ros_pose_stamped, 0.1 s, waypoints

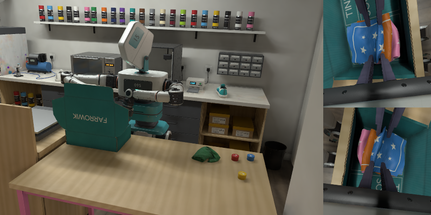R 355 -146 67, 21 41 -89, 97 2 24, 20. L 360 -38 66, 24 -21 -95, -97 -2 -25, 20. Base. Camera 1747 619 747, -91 -25 -32, -28 96 4
right_pose: {position: {x: 0.3550, y: -0.1461, z: 0.0672}, orientation: {x: -0.662, y: -0.711, z: -0.228, w: 0.062}}
right_gripper: {position: 0.0198}
left_pose: {position: {x: 0.3596, y: -0.0384, z: 0.0665}, orientation: {x: -0.693, y: 0.701, z: -0.164, w: 0.011}}
left_gripper: {position: 0.0202}
base: {forward: 0.0000, left: 0.0000, turn_left: 0.000}

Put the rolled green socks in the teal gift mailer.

right_pose: {position: {x: 0.3528, y: -0.1487, z: 0.0776}, orientation: {x: -0.662, y: -0.711, z: -0.228, w: 0.061}}
right_gripper: {position: 0.0204}
left_pose: {position: {x: 0.3569, y: -0.0384, z: 0.0764}, orientation: {x: -0.693, y: 0.702, z: -0.164, w: 0.013}}
base: {forward: -0.0001, left: 0.0000, turn_left: 0.000}
